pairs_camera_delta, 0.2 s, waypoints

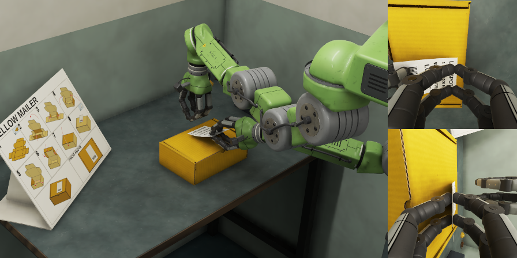R 72 13 1899, -74 1 67, -23 -95 -23, 0, tips 19 -5 146, 18 6 146, -18 6 146, -18 -6 146. L 3 -42 1926, -5 85 52, -69 -41 60, 0, tips 18 9 145, 18 -4 145, -18 -6 145, -18 6 146. Base. Camera 1876, 3 -86 -50

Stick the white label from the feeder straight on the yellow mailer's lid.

R: position x=+0 y=+3 z=+0 thumb thumb_x=+0 thumb_y=+8 thumb_z=-4 index index_x=+0 index_y=-11 index_z=-5 middle middle_x=+0 middle_y=-11 middle_z=-6 ring ring_x=+0 ring_y=+11 ring_z=-6 | L: position x=+4 y=-1 z=+3 rotation rx=+0.0 ry=-0.8 rz=-0.4 thumb thumb_x=+0 thumb_y=-14 thumb_z=-7 index index_x=+0 index_y=+19 index_z=-11 middle middle_x=+0 middle_y=+20 middle_z=-12 ring ring_x=+0 ring_y=-21 ring_z=-13 | base forward=+0 left=+0 turn_left=+0.0
